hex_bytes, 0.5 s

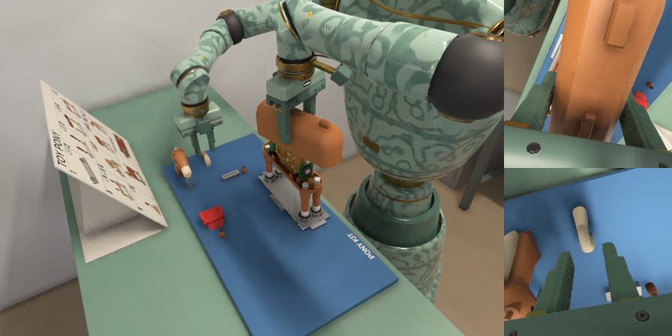R -176 592 795, 1 100 0, 89 -1 46, 30. L 55 415 602, 1 100 0, -72 0 -69, 58. Base. Camera 657, -5 64 76, 100 8 0

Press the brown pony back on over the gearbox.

800800800800800800BA364170F89B8017EFB118FF800800800
